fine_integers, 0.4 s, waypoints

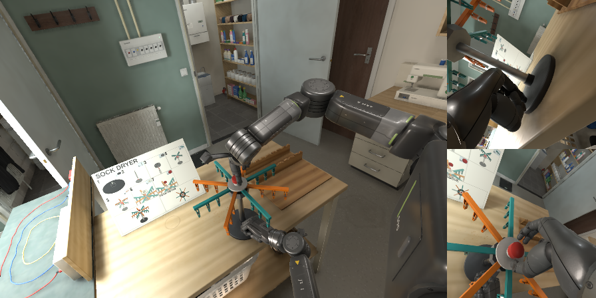R 498 -74 267, 0 0 -100, 68 -73 0, 42, tips 15 20 124, 24 77 125, 6 76 125, -10 40 66, -21 39 59. L 460 -30 20, 63 22 -74, -75 41 -52, 0, tips 21 -44 80, 17 -51 125, 6 -43 75, -10 -40 66, -22 -38 60. Base. Camera 168 351 758, 55 -62 -56, -81 -57 -15
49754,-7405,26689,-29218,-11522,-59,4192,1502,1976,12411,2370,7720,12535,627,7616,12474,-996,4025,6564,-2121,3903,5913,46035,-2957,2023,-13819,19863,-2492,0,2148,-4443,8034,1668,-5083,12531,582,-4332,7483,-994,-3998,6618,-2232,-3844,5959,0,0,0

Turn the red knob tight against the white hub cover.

49817,-7398,26659,-22880,-21500,-7,4075,1447,1847,12443,2329,7488,12500,628,7456,12507,-996,4033,6661,-2147,3906,6005,45885,-2724,1145,-13863,19973,-2290,0,2144,-4454,8040,1765,-4404,12237,573,-4334,7560,-1006,-4015,6589,-2230,-3844,5951,-16,-4,1
